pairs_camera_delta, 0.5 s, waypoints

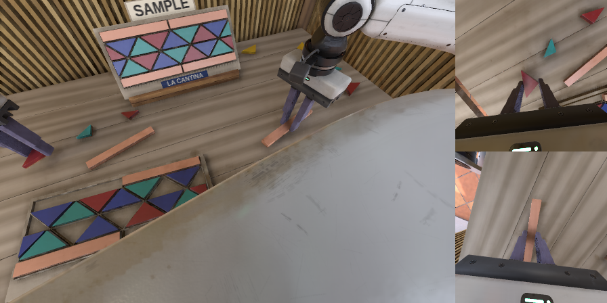R 168 -78 480, -1 51 86, -64 -66 39, 22. L -471 -4 436, -1 52 86, 100 -5 4, 40. Base. Camera 1270, 0 -52 -86

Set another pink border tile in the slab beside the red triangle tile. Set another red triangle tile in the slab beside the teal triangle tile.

R: position x=-128 y=+82 z=-75 rotation rx=-0.4 ry=+5.3 rz=+8.4 grip=-22 | L: position x=+67 y=+56 z=-60 rotation rx=-0.4 ry=+18.0 rz=+28.6 grip=-39 | base forward=+0 left=+0 turn_left=+0.0
